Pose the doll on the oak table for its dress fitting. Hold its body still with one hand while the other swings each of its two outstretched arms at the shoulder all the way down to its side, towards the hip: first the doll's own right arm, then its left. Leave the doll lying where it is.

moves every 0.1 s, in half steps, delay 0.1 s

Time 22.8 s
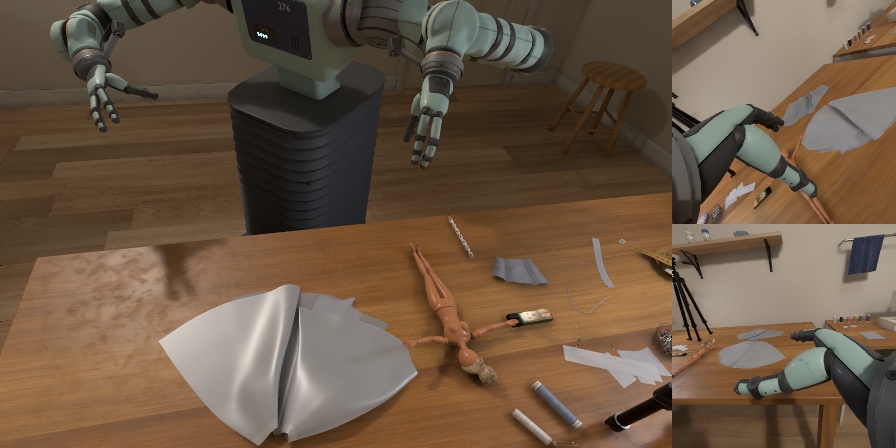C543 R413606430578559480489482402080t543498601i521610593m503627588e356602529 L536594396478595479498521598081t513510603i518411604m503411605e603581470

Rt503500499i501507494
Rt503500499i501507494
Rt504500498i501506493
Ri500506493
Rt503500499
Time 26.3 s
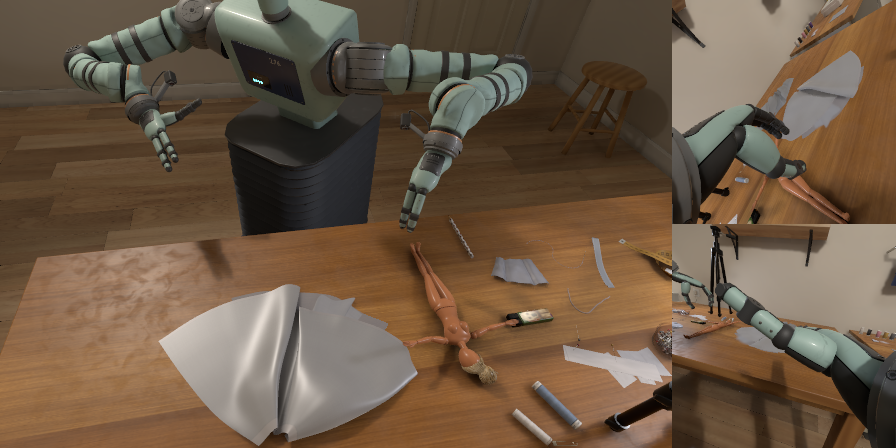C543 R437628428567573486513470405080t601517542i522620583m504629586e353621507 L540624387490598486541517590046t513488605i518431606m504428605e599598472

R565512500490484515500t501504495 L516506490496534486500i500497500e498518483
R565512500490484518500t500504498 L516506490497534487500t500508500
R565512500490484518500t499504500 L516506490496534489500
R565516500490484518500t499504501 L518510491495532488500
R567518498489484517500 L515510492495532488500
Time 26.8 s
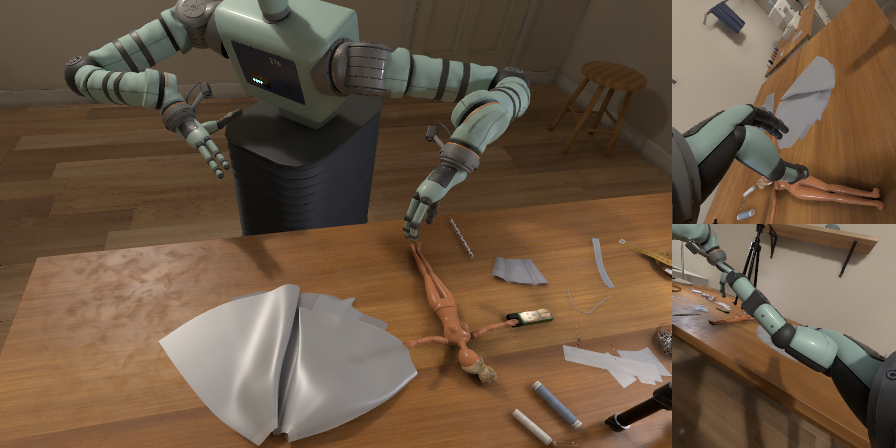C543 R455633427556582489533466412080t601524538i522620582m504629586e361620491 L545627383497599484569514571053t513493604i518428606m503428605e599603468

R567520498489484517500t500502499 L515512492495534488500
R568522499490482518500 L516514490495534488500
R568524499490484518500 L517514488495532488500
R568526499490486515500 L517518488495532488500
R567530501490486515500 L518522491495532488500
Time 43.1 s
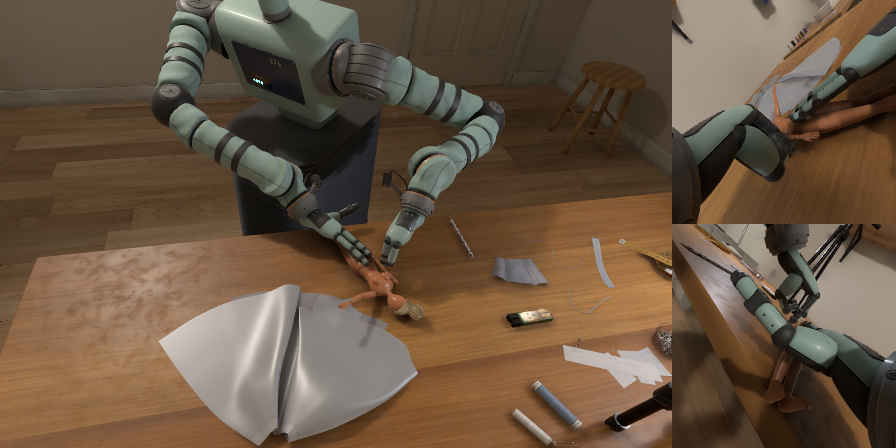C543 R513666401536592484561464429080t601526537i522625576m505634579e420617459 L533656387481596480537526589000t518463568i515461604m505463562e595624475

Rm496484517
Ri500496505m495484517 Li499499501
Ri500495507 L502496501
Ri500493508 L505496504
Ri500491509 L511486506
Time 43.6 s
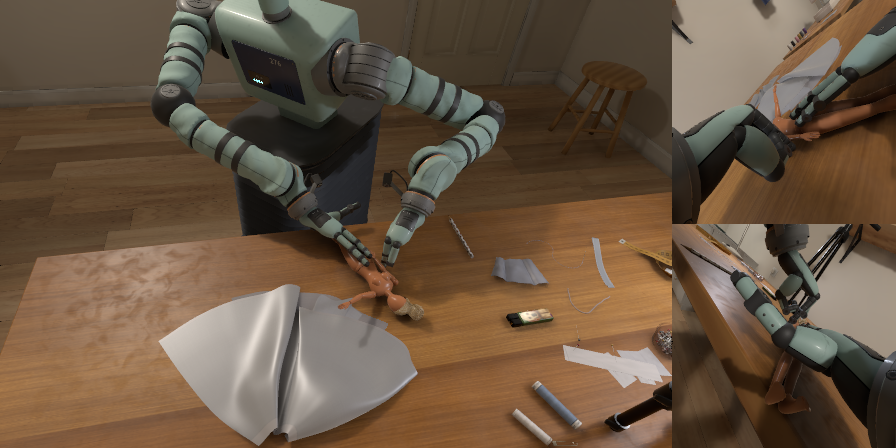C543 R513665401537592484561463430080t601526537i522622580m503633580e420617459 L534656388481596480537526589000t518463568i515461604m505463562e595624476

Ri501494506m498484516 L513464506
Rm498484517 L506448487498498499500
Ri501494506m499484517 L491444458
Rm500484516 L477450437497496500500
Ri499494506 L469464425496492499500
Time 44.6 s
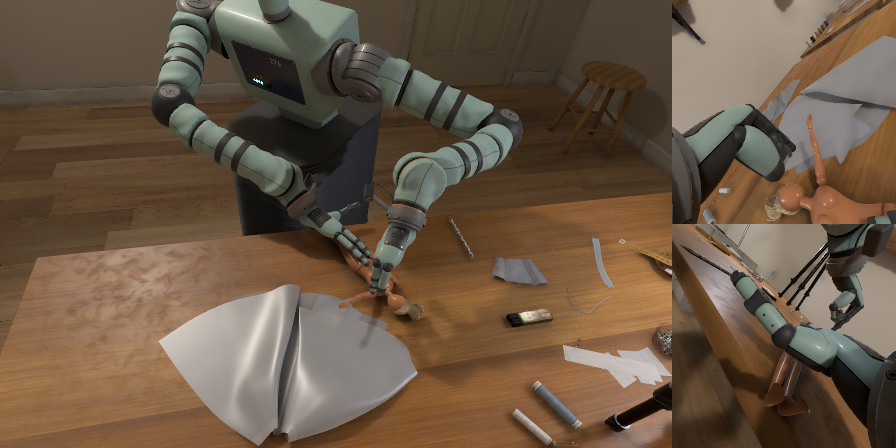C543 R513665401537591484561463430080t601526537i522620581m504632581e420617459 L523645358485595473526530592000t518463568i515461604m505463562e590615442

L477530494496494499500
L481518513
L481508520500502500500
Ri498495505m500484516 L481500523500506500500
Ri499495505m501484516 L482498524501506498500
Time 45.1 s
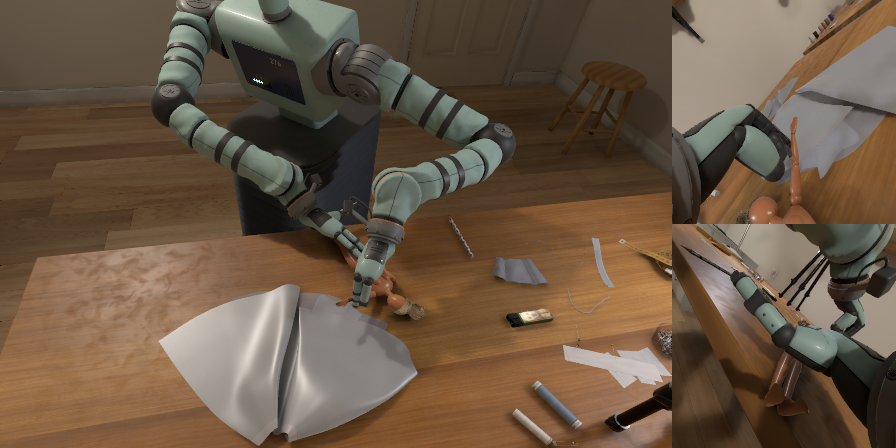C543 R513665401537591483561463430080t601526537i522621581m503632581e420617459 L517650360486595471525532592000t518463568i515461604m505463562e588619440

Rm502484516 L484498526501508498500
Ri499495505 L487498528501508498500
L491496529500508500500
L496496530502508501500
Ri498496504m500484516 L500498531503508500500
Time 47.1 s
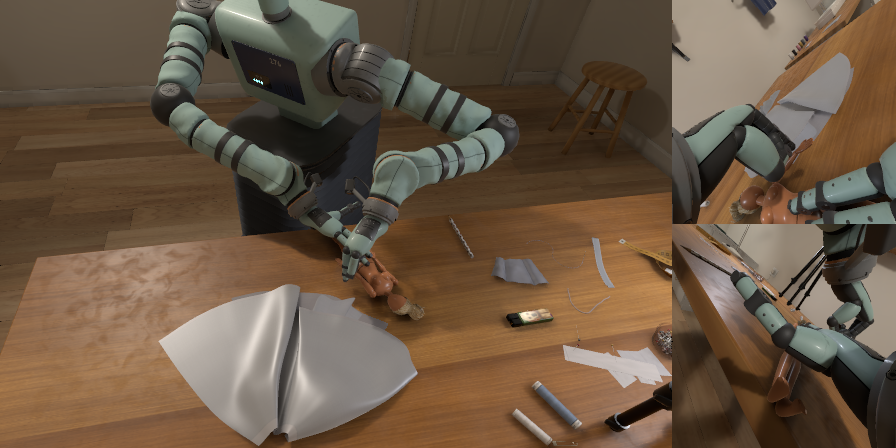C543 R513664401537592484561463430080t601526537i523619583m502629586e420615459 L513648372483595475538530588000t518463568i514459605m505463562e591616445

R502456504i500499500m497488511 L493456496503518487500
R486450520i499503497m501496503e477480496 L495454512504524483500
R466450544i499504495m504506494e441492503 L498460522503526481500
R446460562m504510491e422494506 L500468528501528483500
R438474571m502508492e416500513 L502474533504528483500
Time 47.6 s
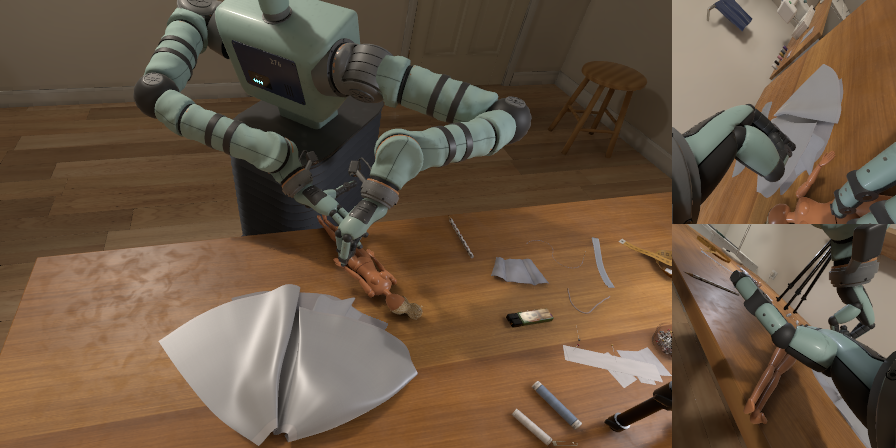C543 R506652408536592485561465429080t601526537i523619583m503624590e408611459 L512638375493598480560520577000t518463568i515460605m505463562e592604442

R441486571i500503496 L505478538504526483500
R449492561 L505482544504526483500
R460496548 L506488549504526483500
R471498535i500502497 L509494555504526483500
R481498523 L509504557504524483500
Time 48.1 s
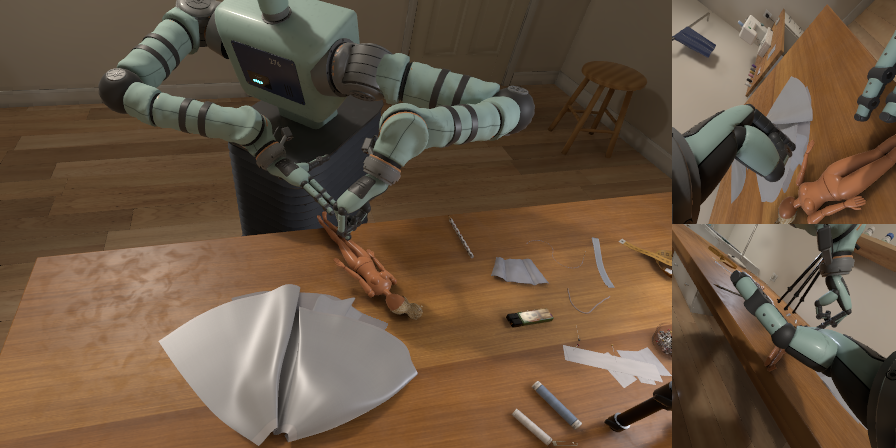C543 R494650422536592486561465429080t601526537i522620582m503628586e394612463 L514634385504598483579507561000t518463568i515460605m505463562e593601445

R493498512 L508514556503516487500
L507520545502510494500
L505522528
L503518515501500498500
hold
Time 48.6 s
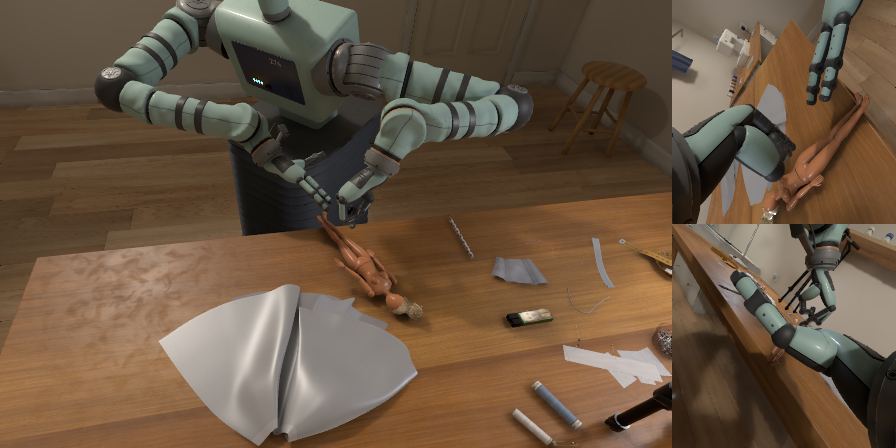C543 R493650424536592486562466429080t601526537i522619583m503628586e391612464 L517640397510598484585500552000t518463568i515460605m505463562e596604452

hold
hold
Lt500500502i499498501m500500501
Lt499502515i499486503m500499510
Lt497516532i500470503m499491527
Lt496536534i502462501m498467539
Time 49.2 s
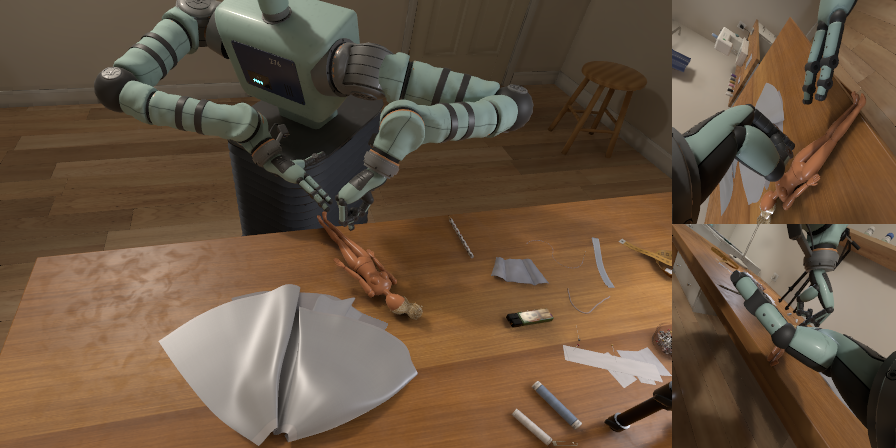C543 R493650424536592486562466429080t601526537i522619583m503628586e391612464 L517640397510598484585499553000t517463576i514454606m505464568e596603452

Lt496544522i503466498m499450532
Li504474496m500461517
Lt499518499m500476502
Lt500508498m500489499
Lm500493500
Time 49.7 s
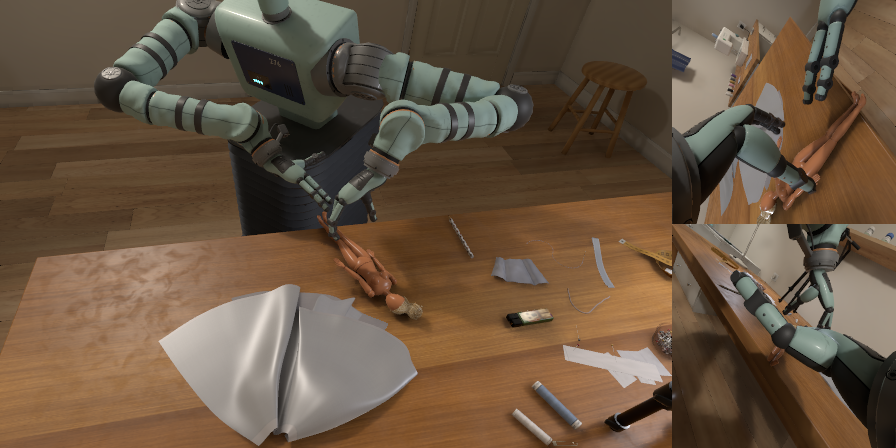C543 R493650424536592486562466429080t601526537i522620583m503628586e391612464 L516640397510598484585499553081t513508604i518413605m504416605e595603451

hold
L499502502t500494501i500506501m500509500
L497512503t500488501i500512501m500512500
L499518504497502500500t500488501i500512501m500511500
L499520504t500490500i500508500m500506500
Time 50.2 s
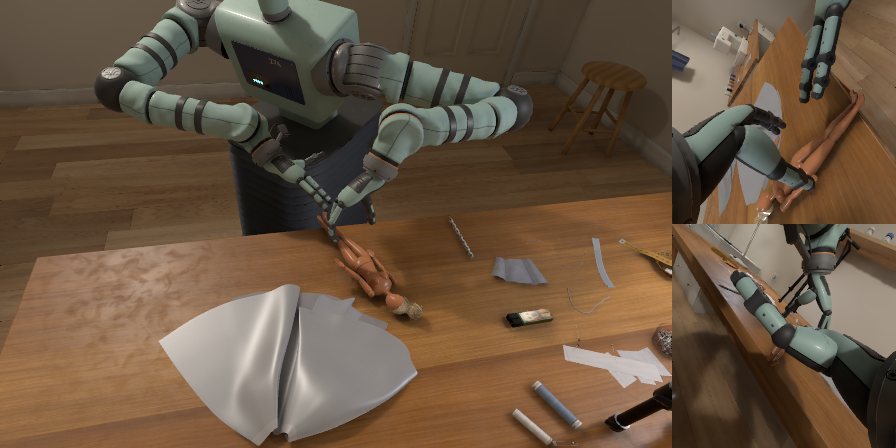C543 R493650424536592486562466429080t601526537i522620583m503628586e391612464 L516642397510598484585500552070t513502605i518420606m504420605e595604451

L499520504t500490501i500505501m500504500
L499520504t500498500i500500499m500502500
L497518503t500497500i500500499
L499518502t500483498i499510499m500506499
L500520503t499500500i500502500m500502500
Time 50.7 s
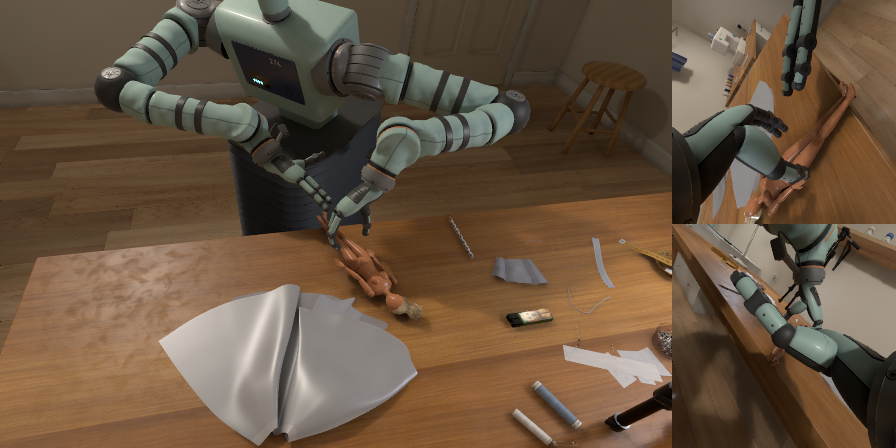C543 R493650424536592486562466429080t601526537i522620582m503628586e391612464 L516649397510598483586500552052t513491605i518427605m504425605e595607452

L499520504t500493499i500507500m500504500
L500518503t500508500i500497500m500500501
L500514503
L499510502
L499506502
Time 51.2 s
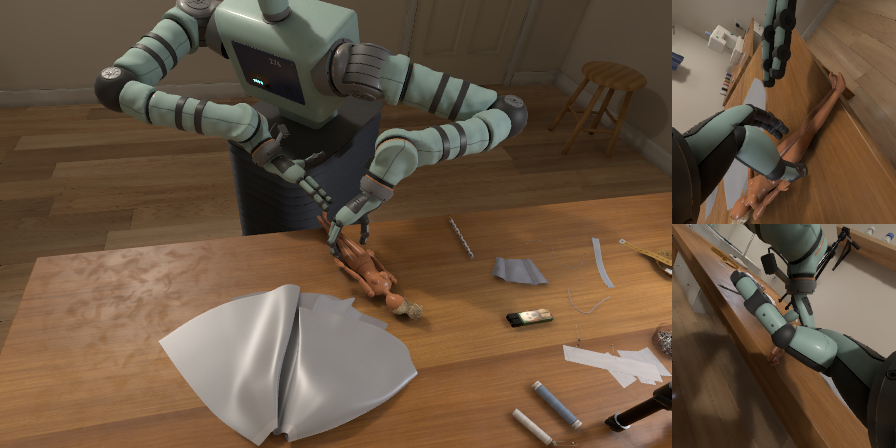C543 R493650424536592486562466429080t601526537i522620582m503628586e391612464 L516655397510598483586500552052t513492604i518429605m504428606e595610453

L500502503
hold
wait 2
Lt500494500i500506500m500506499
Lt500488500i500511500m500511499
Lt500488500i500512500m500512500
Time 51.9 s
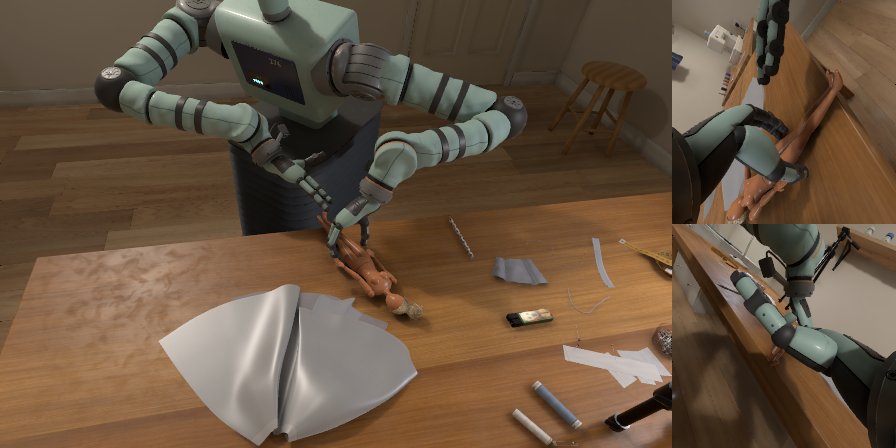C543 R493650424536592486562466429080t601526537i522620582m503628586e391612464 L516656397510598483586500552048t513491604i517431605m504430605e595610453

Lt500492500
Lt500497500i500501500m500501500
Lt500493498i500502499m500502498
Ri500501499 Lt501488497i500505498m500503498
hold
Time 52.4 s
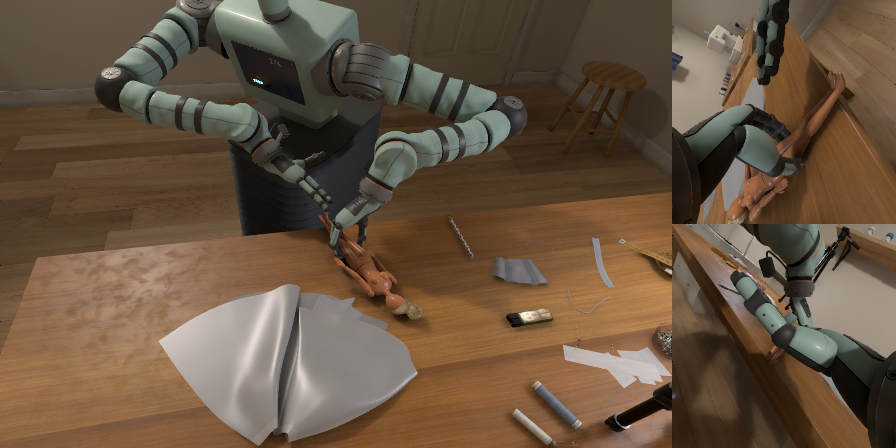C543 R493650424536592486562466429080t601526537i522621582m503628586e391612464 L516656397510598483586500552033t513483605i517439605m504437605e595610453

Lt501488498i500508499m500507499
hold
Ri500499500
hold
hold
hold
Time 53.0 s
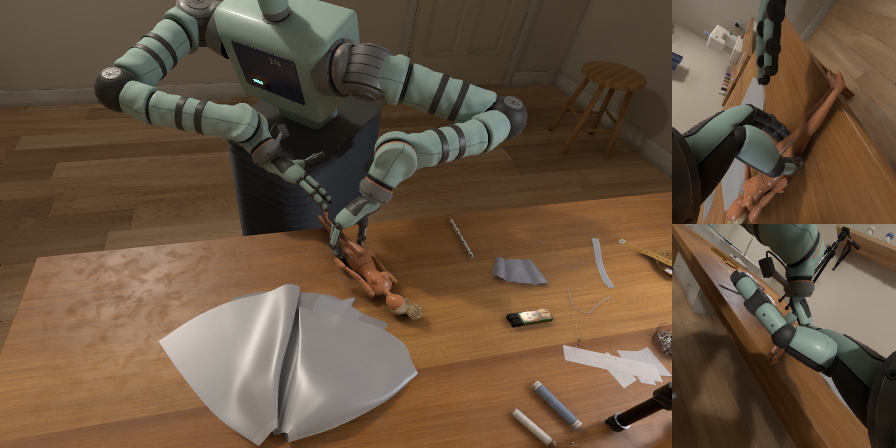C543 R493650424536592486562466429080t601526537i522620581m503628586e391612464 L516656397510598483586500552031t513482604i518441605m504437605e595610453

hold
hold
L506496499500502500500
L515496494500506500500
L527496486500510500500
L539496481500514500500
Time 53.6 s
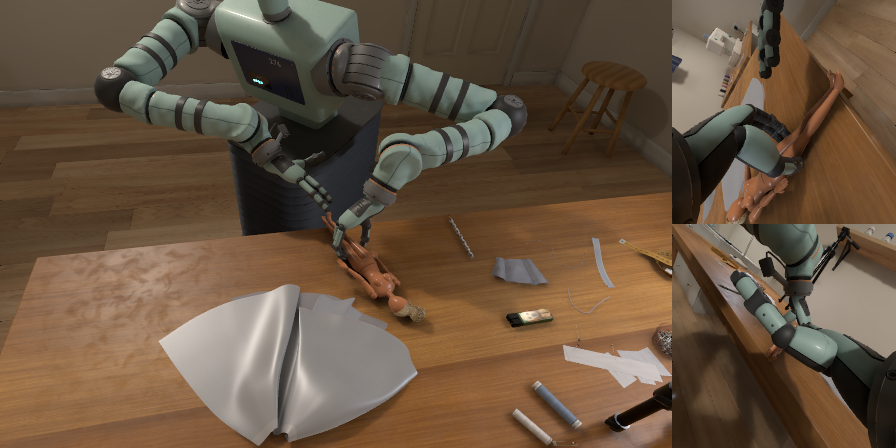C543 R493650424536592486562466429080t601526537i522620581m503628586e391612464 L519656395509598483588500548031t513482604i518441605m504438605e596610455

L545496477500516500500
L546496476498518499500
L546496476498518499500
L548496477500518500500
L548496477500518500500
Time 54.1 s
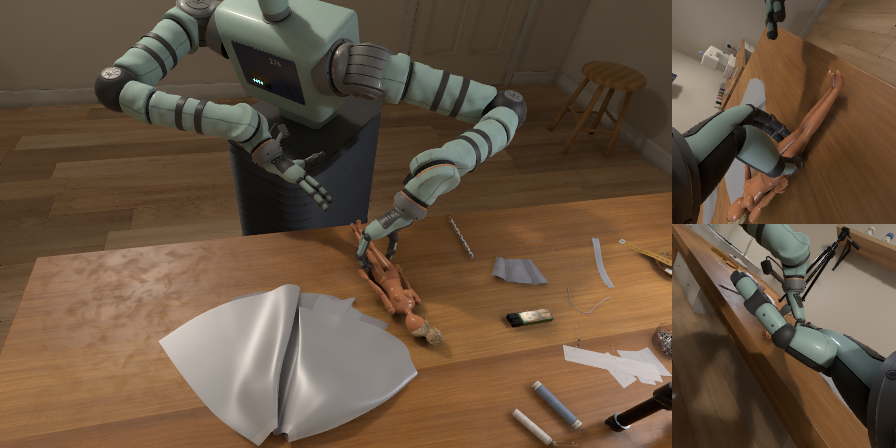C543 R493650424536592486562466429080t601526537i522620581m503628586e391612464 L532656388506598482595500532031t513482604i518441605m504438605e597610459

L546496476498516499500
L546496476498514499500
L546496476498512499500
L545496477498508499500
L545496477501504498500
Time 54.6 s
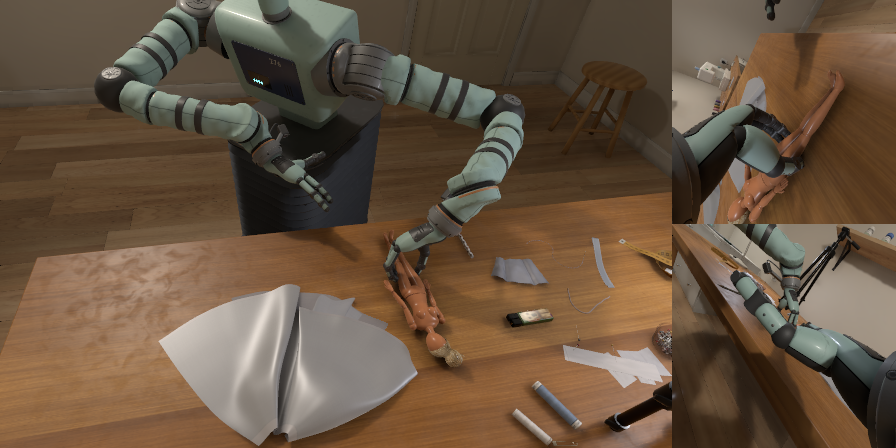C543 R493650424536592486562466429080t601526537i522620581m503628586e391612464 L545656381503598481598501520031t513482604i518441605m504438605e596612458

L544496479501502498500
L535496483
L527496486
L520496491
L514496496
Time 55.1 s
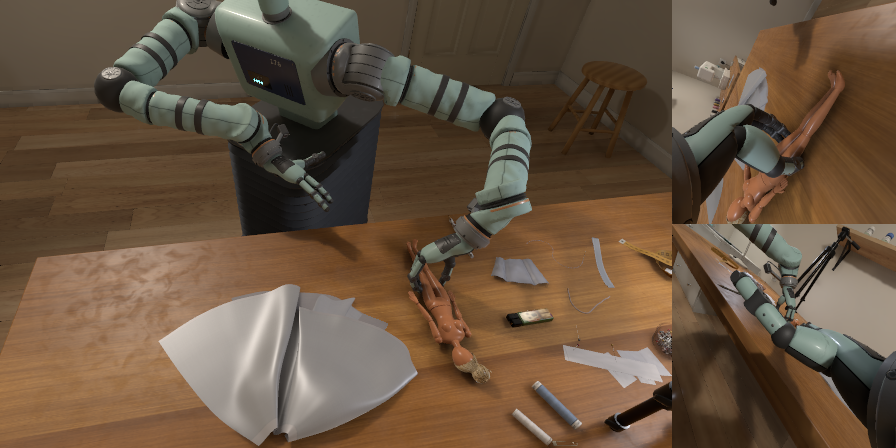C543 R493650424536592486562466429080t601526537i522620581m503628586e391612464 L555656375503598481598500519031t513482604i518441605m504438605e596612456

Lt500487497m500506498
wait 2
Lt500494499i500503499m500503499
Lt501500500i500501500m500500501
Lt500501500i500499500m500499500
Lt500501500i500498500m500498500
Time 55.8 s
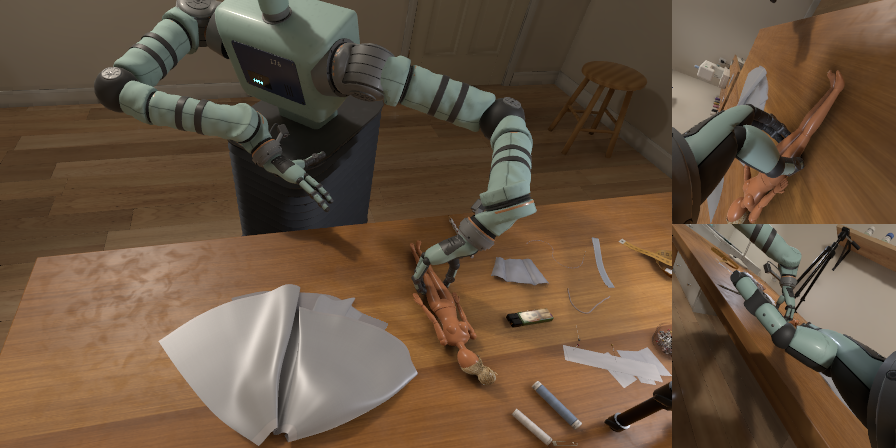C543 R493650424536592486562466429080t601526537i522620581m503628586e391612464 L555656375504598481598500519033t513484605i518440605m504437606e596612455

Lt500502500i500497500m500498500
Lt500503500i500497500m500497500
Lt500508500i500491500m500492500
Lt500513500i500486500m500487500
Lt500516500i500482500m500484500
Lt500518499i500485500m500482499
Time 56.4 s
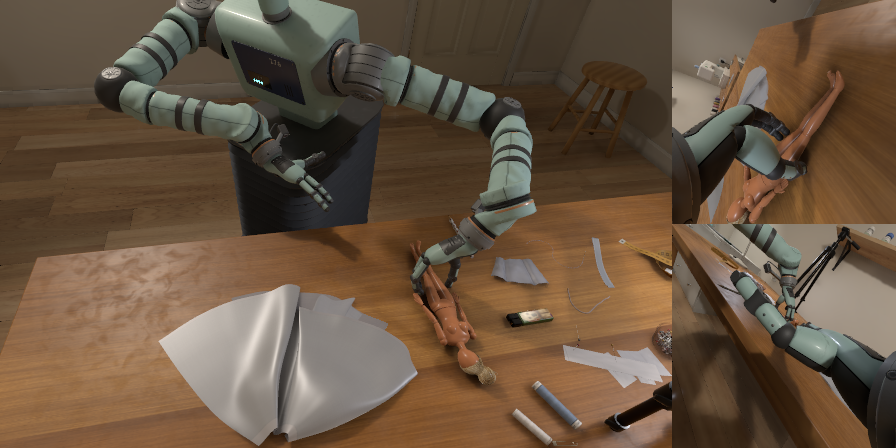C543 R493650424536592486562466429080t601526537i522620581m503628586e391612464 L555656375504598481598500519054t513494605i518428605m504426606e596612455

Lt500514498i500489499
Li500492499
Lm500497500
hold
hold
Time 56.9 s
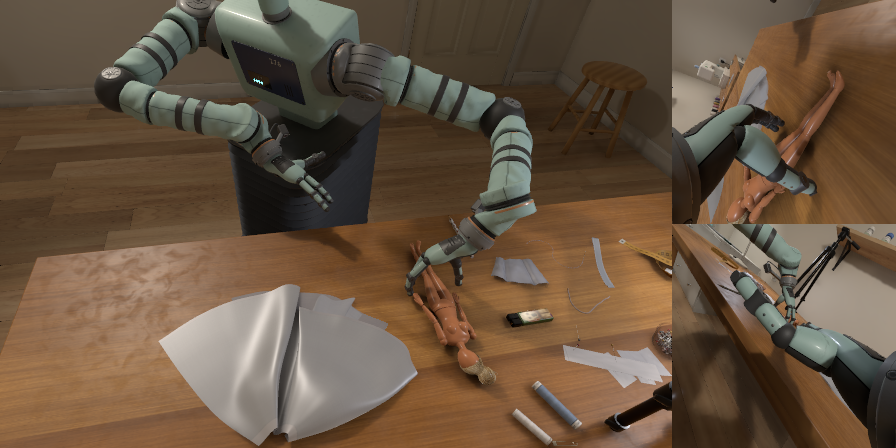C543 R493650424536592486562466429080t601526537i522620581m503628586e391612464 L555656375504598481598500519081t513510603i518411604m504410605e596612455

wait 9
L499488502
L499474502
L499458504
L499444507
L498426509
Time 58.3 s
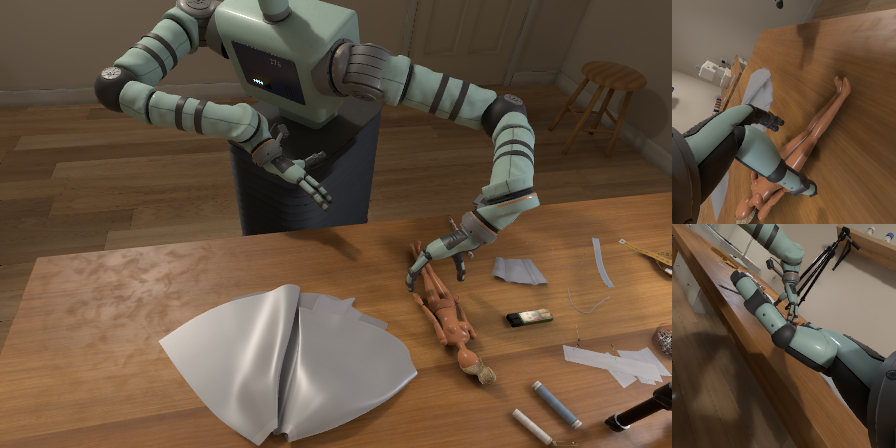C543 R493650424536592486562466429080t601526537i522620581m503628586e391612464 L555649375504598481598500519081t513510603i518411604m504410605e596608456

L495410509
L495410512
L494422513
L495440512
L497454510
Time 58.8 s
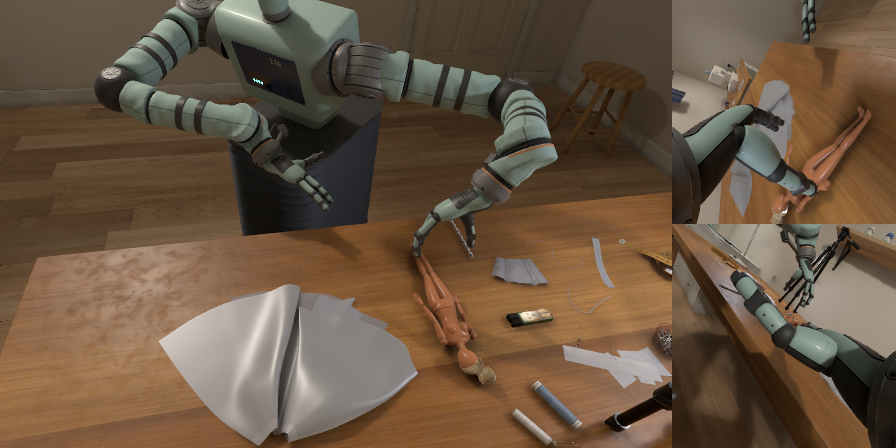C543 R493650424536592486562466429080t601526537i522620581m503628586e391612464 L554628378504598481598500519081t513510603i518411604m504410605e597600456

L498470509
hold
hold
hold
hold
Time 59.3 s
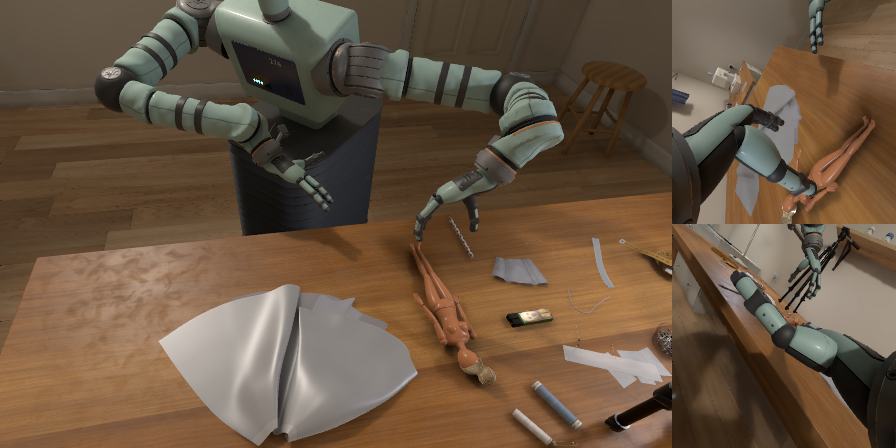C543 R493650424536592486562466429080t601526537i522620581m503628586e391612464 L554623379504598481598500519081t513510603i518411604m504410605e597598456

hold
hold
hold
hold
hold
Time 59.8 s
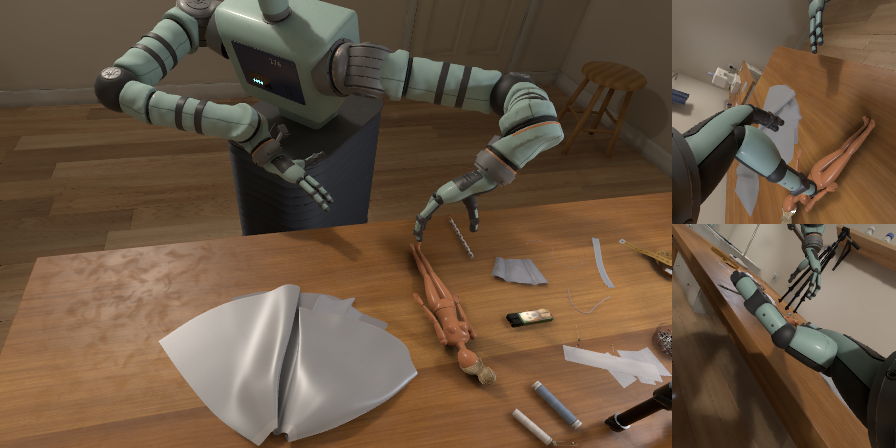C543 R493650424536592486562466429080t601526537i522620581m503628586e391612464 L554623379504598481598500519081t513510603i518411604m504410605e597598456

hold
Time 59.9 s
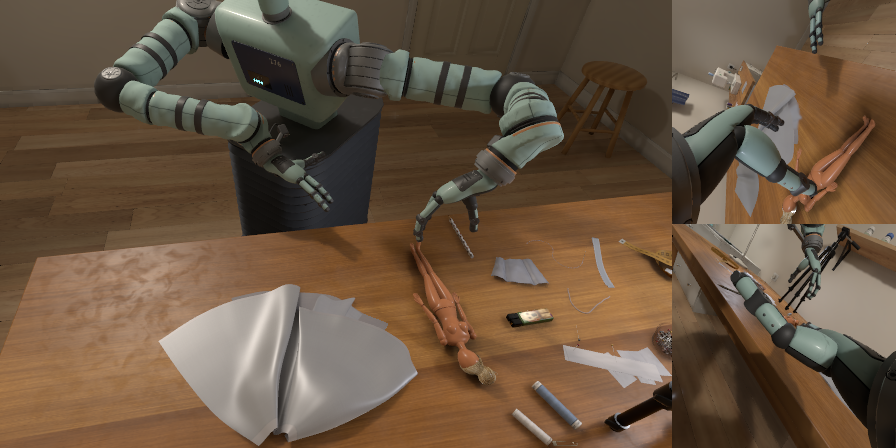C543 R493650424536592486562466429080t601526537i522620581m503628586e391612464 L554623379504598481598500519081t513510603i518411604m504410605e597598456

hold
hold
hold
hold
hold
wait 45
done
